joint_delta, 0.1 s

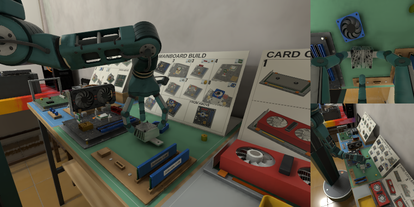R joints -12 9 88 40 -98 91, 407 142 858, 0 0 -100, 28 -96 0, 81, tips 0 -49 152, 43 25 152, -42 24 152. Torso joints 787. Base. Camera 480 -314 1060, -8 95 -29, 100 8 -2

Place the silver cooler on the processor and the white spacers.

R500499469498525479501t500501500i500500500m500500500 B500500500
